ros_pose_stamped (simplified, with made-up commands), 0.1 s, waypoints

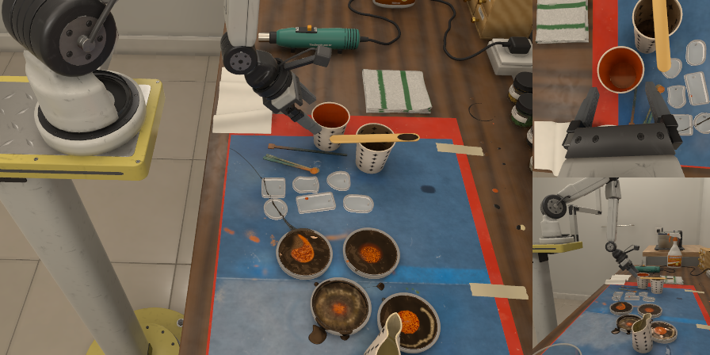R 410 205 78, 66 7 -74, 10 -100 0, 68. Camera 348 -473 728, -2 63 -78, 100 3 0
pose: {position: {x: 0.4098, y: 0.2049, z: 0.0781}, orientation: {x: -0.933, y: -0.045, z: -0.357, w: 0.018}}
gripper: {position: 0.0680}

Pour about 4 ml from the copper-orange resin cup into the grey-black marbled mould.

pose: {position: {x: 0.4278, y: 0.2064, z: 0.0541}, orientation: {x: -0.933, y: -0.045, z: -0.357, w: 0.018}}
